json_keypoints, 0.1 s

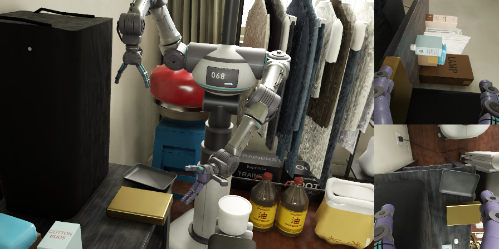R 312 -257 283, 0 0 -100, 0 100 0, 83, tips 0 -50 96, 8 49 97, -8 49 97. L 528 -35 92, 86 -51 -1, 1 -1 100, 83, tips 0 50 96, 8 -49 97, -8 -49 97. Camera 1266 78 581, -91 -15 -39, -19 98 6
{"right": {"points": [311.7, -257.0, 403.4, 311.7, -308.6, 283.4, 311.6, -205.4, 283.4], "thumb": [0.0, -49.8, 96.1], "index": [7.6, 49.0, 96.9], "middle": [-7.6, 49.0, 96.9]}, "left": {"points": [425.0, 26.8, 93.2, 528.3, -35.0, 143.8, 527.7, -34.4, 40.6], "thumb": [0.0, 50.0, 96.0], "index": [7.6, -49.3, 96.7], "middle": [-7.6, -49.3, 96.7]}}

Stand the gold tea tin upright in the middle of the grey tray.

{"right": {"points": [311.9, -257.1, 385.1, 312.0, -308.7, 265.1, 311.9, -205.5, 265.1]}, "left": {"points": [425.2, 26.7, 75.0, 528.6, -35.1, 125.4, 527.9, -34.4, 22.2]}}
